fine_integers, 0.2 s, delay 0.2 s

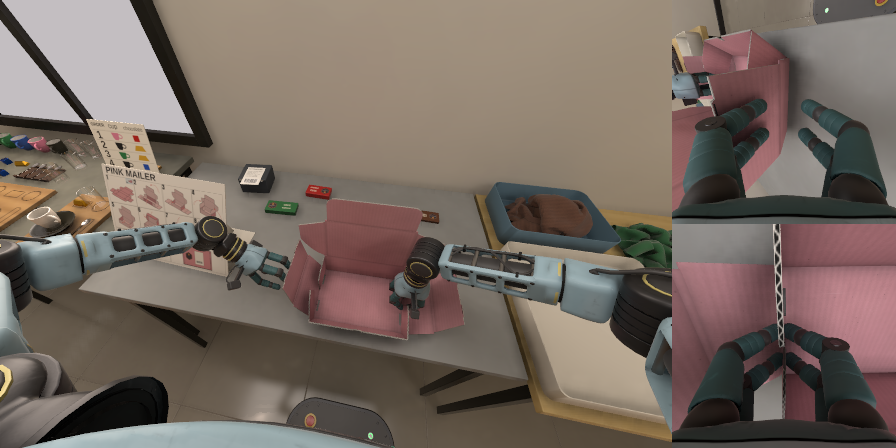R 432 -119 845, 1 1 -100, -1 100 1, 0, tips 18 -8 130, 19 5 130, -19 6 130, -19 -6 130. L 408 216 903, 0 -71 -71, -2 71 -71, 34, tips 18 25 131, 19 -25 131, -19 -25 131, -19 25 131. Base. Camera 126 17 1484, 65 12 -75, 19 -98 0
43195,-11940,84510,-176,31299,83,0,1839,-770,12995,1857,511,13004,-1857,636,12974,-1857,-615,12993,40816,21588,90319,257,-28970,12022,3449,1826,2545,13141,1857,-2523,13082,-1857,-2518,13092,-1857,2483,13097,0,0,0

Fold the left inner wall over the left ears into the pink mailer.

43900,-12021,81490,-298,31390,39,0,1823,491,12399,1857,-1306,11983,-1857,-1241,11979,-1857,1283,11990,41123,18677,89520,270,-28956,12003,3495,1826,2557,13137,1857,-2568,13081,-1857,-2581,13095,-1857,2549,13096,3,5,0
